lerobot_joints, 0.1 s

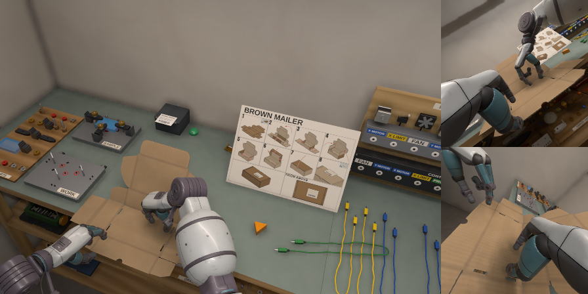R joints 76 27 -52 84 78 -73 -40, 765 -23 23, 0 0 -100, 18 98 0, 23, tips 21 27 153, 22 88 154, 9 54 93. L joints 20 20 -21 135 -9 -60 27, 604 100 43, 51 -7 -86, -85 12 -52, 24, tips 21 -27 154, 22 -89 155, 9 -54 93. Torso joints 471. Base. Camera 195 -451 1009, 69 26 -68, 38 -92 3
{"right_j1.pos": 75.8, "right_j2.pos": 27.5, "right_j3.pos": -51.6, "right_j4.pos": 84.3, "right_j5.pos": 77.5, "right_j6.pos": -72.8, "right_j7.pos": -39.6, "right_grip.pos": 20, "right_thumb_x.pos": 21.2, "right_thumb_y.pos": 27.4, "right_thumb_z.pos": 153.0, "right_index_x.pos": 22.2, "right_index_y.pos": 88.0, "right_index_z.pos": 154.4, "right_middle_x.pos": 8.6, "right_middle_y.pos": 54.1, "right_middle_z.pos": 92.9, "left_j1.pos": 20.4, "left_j2.pos": 20.4, "left_j3.pos": -21.4, "left_j4.pos": 134.5, "left_j5.pos": -8.7, "left_j6.pos": -59.6, "left_j7.pos": 26.5, "left_grip.pos": 20, "left_thumb_x.pos": 21.3, "left_thumb_y.pos": -26.8, "left_thumb_z.pos": 153.6, "left_index_x.pos": 22.0, "left_index_y.pos": -88.7, "left_index_z.pos": 155.0, "left_middle_x.pos": 8.5, "left_middle_y.pos": -54.4, "left_middle_z.pos": 93.1, "t1.pos": 470.9, "forward.pos": 0.0, "left.pos": 0.0, "turn_left.pos": 0.0}

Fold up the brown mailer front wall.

{"right_j1.pos": 75.2, "right_j2.pos": 27.3, "right_j3.pos": -52.0, "right_j4.pos": 83.2, "right_j5.pos": 77.3, "right_j6.pos": -72.3, "right_j7.pos": -40.6, "right_grip.pos": 21, "right_thumb_x.pos": 21.2, "right_thumb_y.pos": 27.3, "right_thumb_z.pos": 153.4, "right_index_x.pos": 21.9, "right_index_y.pos": 88.7, "right_index_z.pos": 154.8, "right_middle_x.pos": 8.6, "right_middle_y.pos": 54.1, "right_middle_z.pos": 93.0, "left_j1.pos": 18.8, "left_j2.pos": 21.3, "left_j3.pos": -20.7, "left_j4.pos": 131.1, "left_j5.pos": -8.8, "left_j6.pos": -53.6, "left_j7.pos": 27.7, "left_grip.pos": 20, "left_thumb_x.pos": 21.8, "left_thumb_y.pos": -26.3, "left_thumb_z.pos": 153.2, "left_index_x.pos": 21.7, "left_index_y.pos": -88.3, "left_index_z.pos": 154.9, "left_middle_x.pos": 8.4, "left_middle_y.pos": -54.5, "left_middle_z.pos": 92.5, "t1.pos": 470.8, "forward.pos": -0.2, "left.pos": 0.0, "turn_left.pos": 0.0}
